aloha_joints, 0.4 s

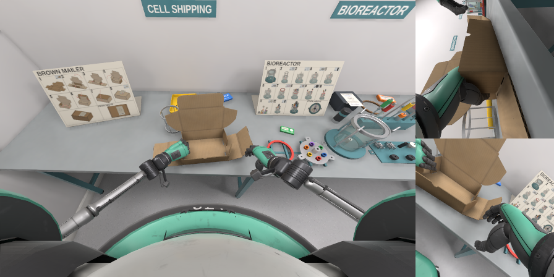R joints -22 54 -20 131 8 -46 48, 328 -184 95, 8 12 -99, 98 16 10, 60, tips 15 9 124, 21 84 125, 4 84 125, -12 85 121, -27 87 109. L joints 0 37 -39 92 -6 5 -24, 454 119 35, 84 -1 -55, -15 96 -24, 0, tips 12 -37 124, 17 -50 125, 6 -45 63, -10 -43 56, -22 -42 51. Torso joints 372. Base. Head 0 54. Camera 79 -2 639, 57 0 -82, 0 -100 0
[-0.005, 0.642, -0.679, 1.614, -0.099, 0.088, -0.410, 0.00, 0.012, -0.037, 0.124, 0.017, -0.050, 0.125, 0.006, -0.045, 0.063, -0.010, -0.043, 0.056, -0.022, -0.042, 0.051, -0.390, 0.936, -0.357, 2.288, 0.145, -0.804, 0.831, 0.63, 0.015, 0.009, 0.124, 0.021, 0.084, 0.125, 0.004, 0.084, 0.125, -0.012, 0.085, 0.121, -0.027, 0.087, 0.109, 0.372, 0.000, 0.000, 0.000, 0.000, 0.948]

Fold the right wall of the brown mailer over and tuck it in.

[-0.041, 0.574, -0.622, 1.524, -0.145, 0.197, -0.478, 0.00, 0.016, -0.053, 0.119, 0.019, -0.036, 0.119, 0.006, -0.045, 0.063, -0.010, -0.042, 0.056, -0.022, -0.042, 0.051, -0.185, 1.144, -0.362, 2.100, 0.626, -0.741, 0.639, 0.62, 0.015, 0.009, 0.124, 0.022, 0.084, 0.125, 0.004, 0.084, 0.125, -0.012, 0.085, 0.121, -0.027, 0.086, 0.109, 0.372, 0.000, 0.000, 0.000, -0.001, 0.948]
